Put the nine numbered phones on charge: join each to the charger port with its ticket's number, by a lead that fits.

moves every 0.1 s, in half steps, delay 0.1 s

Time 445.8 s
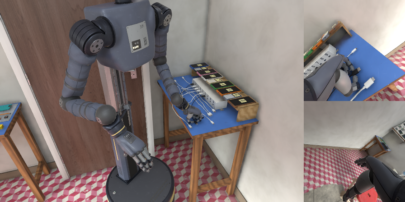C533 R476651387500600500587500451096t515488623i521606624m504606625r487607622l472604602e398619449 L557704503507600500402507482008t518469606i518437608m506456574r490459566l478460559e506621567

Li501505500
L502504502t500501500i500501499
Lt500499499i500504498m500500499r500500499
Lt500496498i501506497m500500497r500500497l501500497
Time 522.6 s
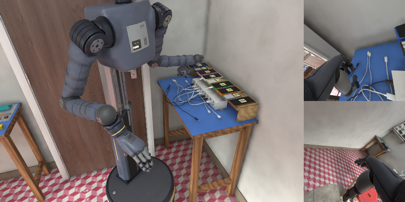C533 R477651387500600500587500451096t515488623i521606624m504606625r487607622l472604602e398619449 L550676610494599511577512437004t517467607i518439608m506456573r490459565l479461559e496620566

L419516533496464499500e471496500
L423526532497464497500e480498496
L430536530497464497500e491500494
L450548522496466499500
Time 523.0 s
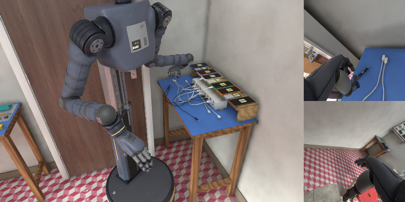C533 R476651387500600500587500451096t515488623i521606624m504606625r487607622l472604602e398620449 L533680617493600506591508459004t517467607i518439608m506456574r490459565l479461559e490620565

L468558513496470499500
L484556507498478500500
L493548505500486500500
L498536502
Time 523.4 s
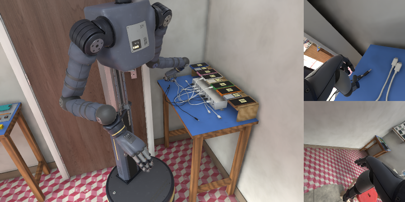C533 R477651387500600500587500451096t515488623i521606624m504606625r487607622l472604602e398619449 L526693619493600502597507478004t517467607i518439608m506456574r490459565l479461559e496621564

L498524500
L500514500
hold
L502502500
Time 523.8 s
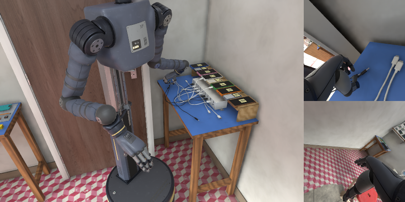C533 R476651387500600500587500451096t515488623i521606624m504606625r487607622l472604602e398619449 L526696619493600502597507479004t517467607i518439608m506456574r490459565l479461559e497621564

hold
hold
hold
L499512512
L499524522498500500500
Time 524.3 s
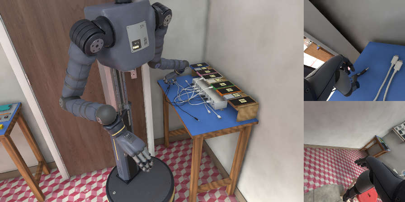C533 R477651387500600500587500451096t515488623i521606624m504606625r487607622l472604602e398619449 L526697620493600502597507479004t517467607i518439608m506456574r490459565l479461559e498621564

L499530522
L500530516
L500524508
L500516502
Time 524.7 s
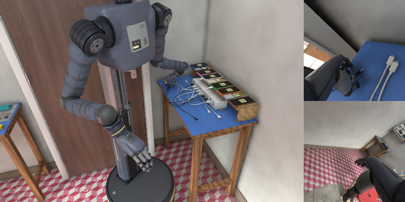C533 R477651387500600500587500451096t515488623i521606624m504606625r487607622l472604602e398619449 L526702624493600501597507479004t517467607i518439608m506456574r490459565l479461559e503621567

L498508498
hold
hold
hold
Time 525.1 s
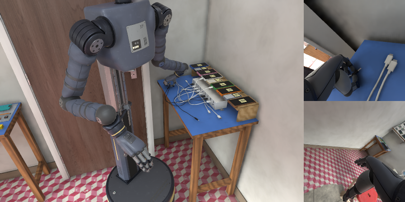C533 R476651387500600500587500451096t515488623i521606624m504606625r487607622l472604602e398619449 L526704624493600501597507479004t518467606i518439608m506456574r490459565l479461559e504620567

Lt500496500i500505500
hold
Li500505500
Lt500502501i500501500
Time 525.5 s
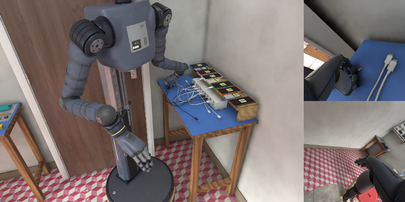C533 R476651387500600500587500451096t515488623i521606624m504606625r487607622l472604602e398619449 L526704624493600501597507479000t517464606i518443608m506456574r490459565l479461559e504621567

Lt500499499i500503498m500500499l500500499
Lt501496498i501505497m500500497r500500497l500500497
Lt501494497i501506497l501500497
Lm500500497r500500497
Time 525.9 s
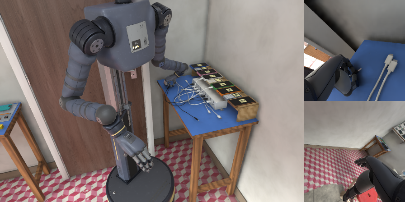C533 R476651387500600500587500451096t515488623i521606624m504606625r487607622l472604602e398619449 L526704624493600501597507479000t518464605i519444607m507456572r490459565l478461558e504621567

Lt501493497i501506497m500500497r500500497l501499498
Lm500500497l501499498
Li501507497m500500497r500500497l500500498
Lm500500497r500500497l500500498
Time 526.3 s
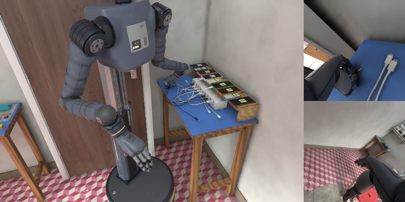C533 R476651387500600500587500451096t515488623i521606624m504606625r487607622l472604602e398619449 L526704624493600501597507479000t518463605i519444607m507456568r490459561l479460555e504621567

L500502500
L500494500t501489494i502510494m500500497r500499498l500499498
L502478498t502486492i503513492
L505458497500506500500m500499498
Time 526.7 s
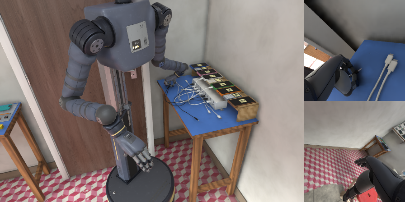C533 R477651387500600500587500451096t515488623i521606624m504606625r487607622l472604602e398619449 L526703624493600501597507479000t517463605i519445607m507456565r490459558l479459552e503621567

L508440493500518500500t502485492i503514492r499499499l500499499
L511422488500528500500m500499499e439494499
L516408485498534500500
L528404477498538500500r500499499
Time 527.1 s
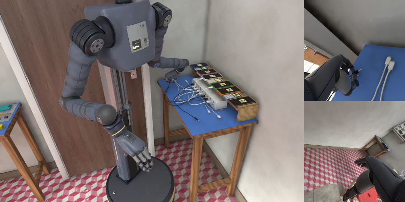C533 R477651387500600500587500451096t515488623i521606624m504606625r487607622l472604602e398619449 L528692622494600502594507468000t518462605i519445608m507455563r490458557l478458551e495620566

L543412464498538500500
L558432451498538500500
L569456439498540500500e499498504
L578476433498540498500e514502503
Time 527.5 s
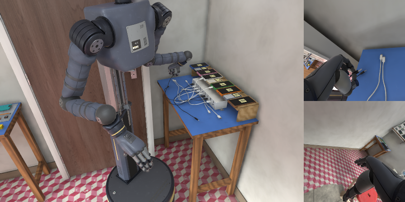C533 R476651387500600500587500451096t515488623i521606624m504606625r487607622l472604602e398620449 L536674615495600503582506443000t517462605i519445608m507455563r490457556l478458551e487618567

L581490432498538498500e525506499
L581498430498538500500e533508497
L583500430500540500500e537508498
L581500432500538498500e539508498
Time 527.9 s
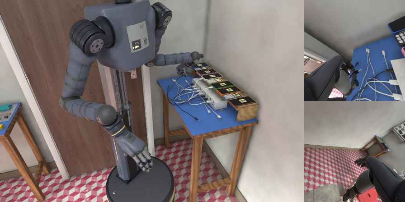C533 R476651387500600500587500451096t515488623i521606624m504606625r487607622l472604602e398619449 L555671599496600503560505420000t517462605i519445608m507455563r490457556l478458551e493620567

L581500432498538498500e542508497
L574504434498536498500e542508497
L566506441498532500500
L553514454498526500500
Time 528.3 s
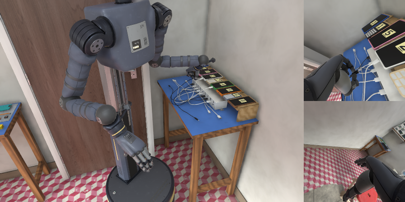C533 R477651387500600500587500451096t515488623i521606624m504606625r487607622l472604602e398619449 L570671586498600504538504408000t517462605i519445608m507455563r490457556l478458551e500621566

L540526468498520498500
L529530482498512498500
L522522495
L514512501
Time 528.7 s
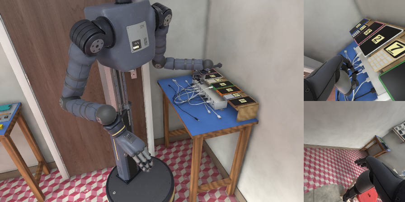C533 R477651387500600500587500451096t515488623i521606624m504606625r487607622l472604602e398620449 L580676579499600503524503403000t517462605i519445608m507455563r490457556l478458551e507622564

L510506502500500500500
hold
hold
hold
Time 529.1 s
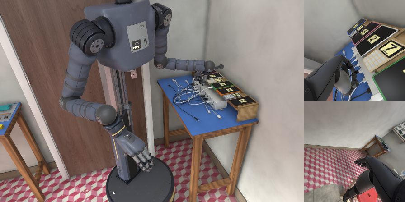C533 R477651387500600500587500451096t515488623i521606624m504606625r487607622l472604602e398620449 L582677579499600503524503403000t517462605i519445608m507455563r490457556l478458551e508622564

L508500502501498496500
L518500504501498494500
L520502504501498494500
L516502503
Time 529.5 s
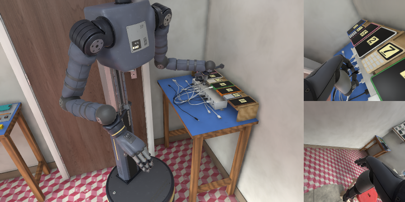C533 R476651387500600500587500451096t515488623i521606624m504606625r487607622l472604602e398620449 L584678580502600504525503403000t517462605i519445608m507455563r490457556l478458551e510623563

L512500503
L510498502
L508498502
L508500502500498500500
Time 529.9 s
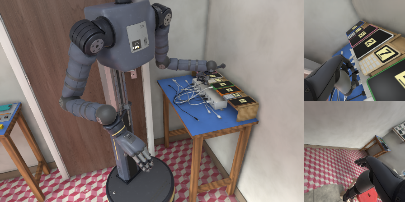C533 R476651387500600500587500451096t515488623i521606624m504606625r487607622l472604602e398620449 L586678580503600504525503403000t517462605i519445608m507455563r490457556l478458551e511623563

L510500502500494500500
L510500502500490500500
L508500500500492500500
hold
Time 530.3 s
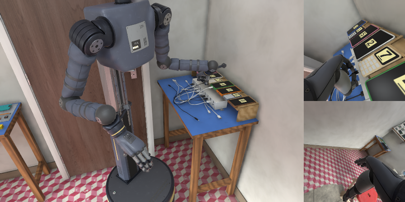C533 R476651387500600500587500451096t515488623i521606624m504606625r487607622l472604602e398620449 L587678581502600504530503405000t516462605i519445608m507455563r490457556l478458551e513623562

hold
hold
hold
hold
